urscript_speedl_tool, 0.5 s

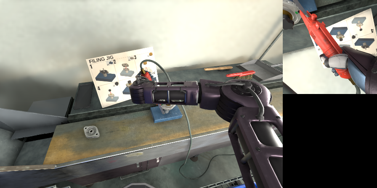R 51 323 455, 57 -11 81, -53 70 48, 0, tips 45 51 80, 23 45 98, 6 24 75, -6 22 77, -16 29 76. Base. Head 22 45. Camera 574, 0 71 71, 100 0 0

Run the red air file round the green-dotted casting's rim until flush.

speedl(in_tool([0.002, -0.003, 0.000, 0.00, 0.00, 0.00]), a=5)
rq_move(255)
set_thumb([0.000, 0.000, 0.000])
set_index([0.000, 0.000, 0.000])
set_middle([0.000, 0.000, 0.000])
set_ring([0.000, 0.000, 0.000])
set_little([0.000, 0.000, 0.000])
set_base([0.000, 0.000, 0.000])
set_head([0.00, 0.00])
